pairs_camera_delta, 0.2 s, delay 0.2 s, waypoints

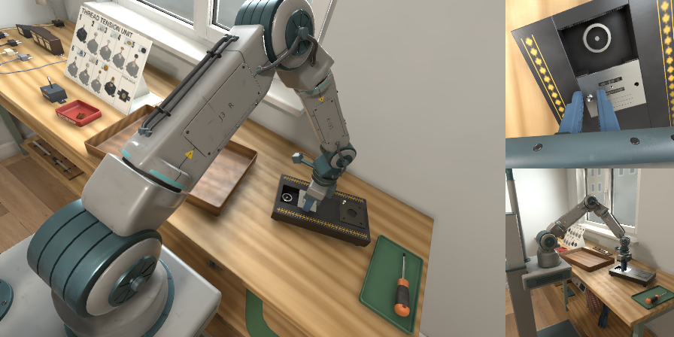R 171 112 799, -18 70 69, 44 -57 69, 16. Base. Camera 662, 18 -70 -69

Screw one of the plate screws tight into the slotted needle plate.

position x=+0 y=+0 z=+0 rotation rx=+5.0 ry=-19.3 rz=-19.0 | base forward=+0 left=+0 turn_left=+0.0
